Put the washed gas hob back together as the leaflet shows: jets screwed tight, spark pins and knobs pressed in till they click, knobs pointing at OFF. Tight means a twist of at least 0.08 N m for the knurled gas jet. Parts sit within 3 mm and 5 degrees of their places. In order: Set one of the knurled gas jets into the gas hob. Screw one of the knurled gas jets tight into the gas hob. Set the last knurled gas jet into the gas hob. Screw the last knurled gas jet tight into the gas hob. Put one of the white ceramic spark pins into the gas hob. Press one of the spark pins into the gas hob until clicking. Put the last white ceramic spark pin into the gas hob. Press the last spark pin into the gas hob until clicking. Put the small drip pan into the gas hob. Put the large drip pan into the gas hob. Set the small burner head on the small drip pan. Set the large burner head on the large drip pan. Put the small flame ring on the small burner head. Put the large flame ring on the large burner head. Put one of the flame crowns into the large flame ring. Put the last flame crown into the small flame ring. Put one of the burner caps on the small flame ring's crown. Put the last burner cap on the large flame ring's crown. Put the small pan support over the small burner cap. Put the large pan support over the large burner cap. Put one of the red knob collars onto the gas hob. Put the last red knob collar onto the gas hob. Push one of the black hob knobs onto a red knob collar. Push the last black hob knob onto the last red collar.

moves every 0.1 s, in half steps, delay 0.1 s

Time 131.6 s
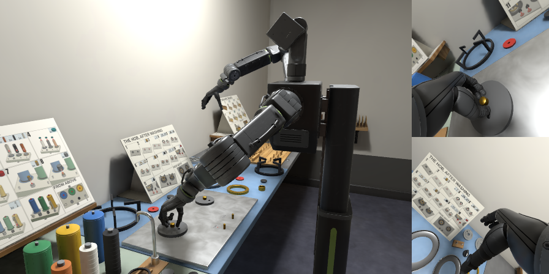C513 R510545641500600500407500536081t513490603i518589604m503589605r489590602l476588586e603476638 L473628496500600500599500490022t512478605i520444606m505444606r492467555l482467550e514551426

Lt500498500i500503500m500502500
Lt500494500i500507500m500506500
Lt500494500
Lt500494500i500507500m500506500
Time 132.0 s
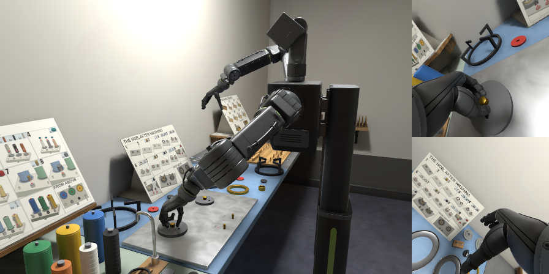C513 R510545640500600500407500536081t513490603i518589604m503589605r489590602l476588586e603476638 L473628496500600500600500498015t512475605i520448606m505447606r492467555l482467550e513553427

Lt500494500m500506500
Lt500499499i500502499m500506499
Lt501493498i499506498m500503498
Lt502485495i498509497m499505497r500499498l500500498
Lt502483494i498510496m499506496r500500497l501500498
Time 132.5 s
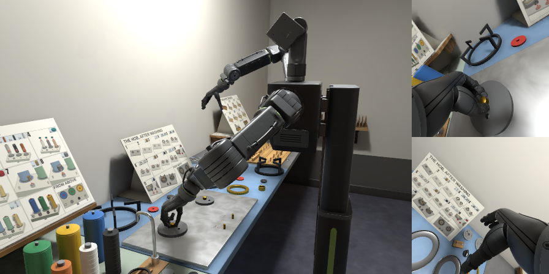C513 R510545641500600500407500536081t513490603i518589604m503589605r489590602l476588586e603476638 L473628496500600500600500498009t512473605i520451606m505451605r492466555l482467550e513553427

L502498501500530500500i498510497
L502500501500570500500m500507497r500500498l501500498
L501498498500602500500t503484495i498509497r500500498
L502498499500616500500t502482494i498510496m500508497r500500498l500500498
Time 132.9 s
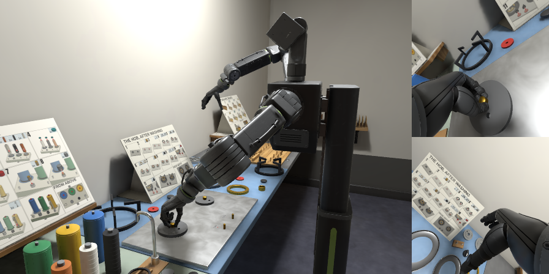C513 R510545640500600500407500536081t513490603i518589604m503589605r489590602l476588586e603476638 L473628496500600499594499465007t513471604i521452606m505452605r492466552l483467547e515548424

L502498499500610500500t502480493i497511496m500509496r500500498l500500498
L502498499502594501500t502481492i497512495r500500498
L502498501502580499500m499510495r500500498l500500498e479468507
L502498501502574501500m499510495r500499498l500499498
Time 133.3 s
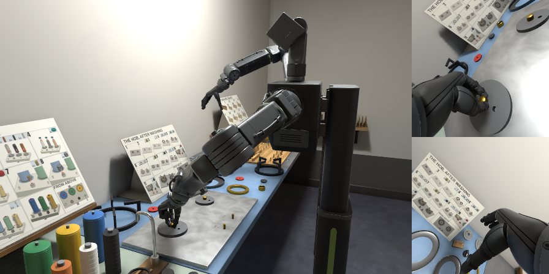C513 R510545640500600500407500536081t513490603i518589604m503589605r489590602l476588586e603476638 L474628496501600499556499417006t513470604i521453606m505451605r492467549l482467545e515542422

L500498500502570501500
L500498500502570501500
L500498500500572500500
L502498501500586500500r499499499l500499499
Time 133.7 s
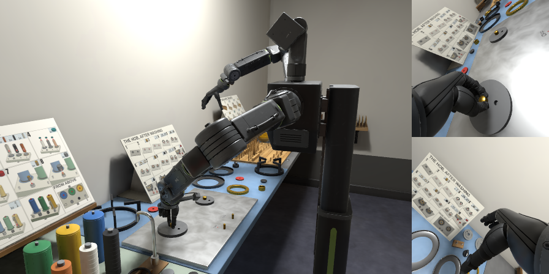C513 R510545641500600500407500536081t513490603i518589604m503589605r489590602l476588586e603476638 L473628496500600499516499401005t514470604i522452606m505452605r492466548l482466544e511540425

L502498501500602500500
L502498501502616499500e452524553
L502498501502622499500
L504498501501622498500t500481493r500499500e440516575
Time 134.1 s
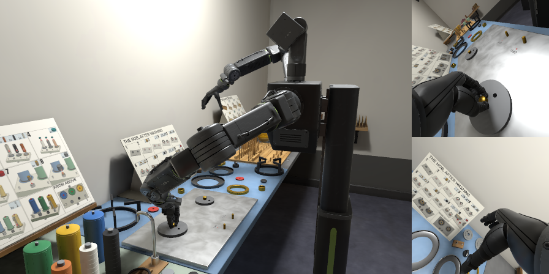C513 R510545641500600500407500536081t513490603i518589604m503589605r489590602l476588586e603475638 L473628496500600500451500413005t514470604i522453606m505452605r491465547l482465543e504544433

L504498501498616499500
L504498501498584499500
L502498501
hold
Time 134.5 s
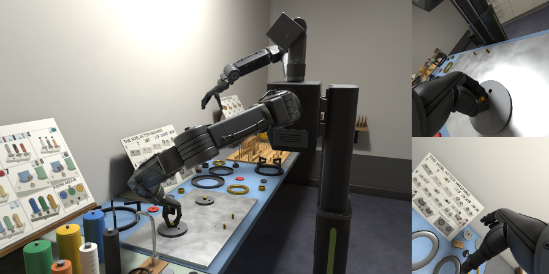C513 R510545641500600500407500536081t513490603i518589604m503589605r489590602l476588586e603476638 L473628496500600500414500449006t513471605i521453606m505452605r491464547l482465543e497546442

hold
hold
Lt501484494i497509497m500507497
L502498499499498502500t500494498i499503499m500503499
L502498499499496502500t500501500i500499500m500499500
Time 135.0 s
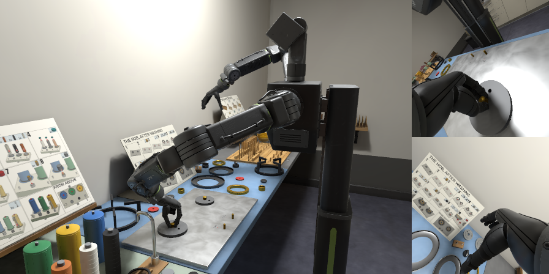C513 R510545640500600500407500536081t513490603i518589604m503589605r489590602l476588586e603476638 L473628496500600500413500451006t513471605i521453606m505452605r491464547l482465543e496546443

L502498499500486500500t500501500m500499500
L502498501500454500500t500502500i500499500m500498500e515492475
L502500501500418500500t500502500i500498500m500498500
L502500499500392500500t500504500i500494500m500495500r500500501l500500501
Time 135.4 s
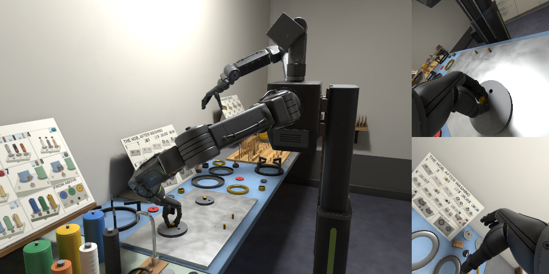C513 R510545641500600500407500536081t513490603i518589604m503589605r489590602l476588586e603475638 L473628496500600499427499431012t512474605i522451606m504449605r491464547l482465543e499545439

L502498499502382501500t500506500i500491499m500494500l500500502
L502498499501380502500t500504500i499491499r500502505l500501502e550474439
L502498499501384502500t500501500i498493499m501498500r500501503l501502505
L502498499501398502500i499499500l500501503
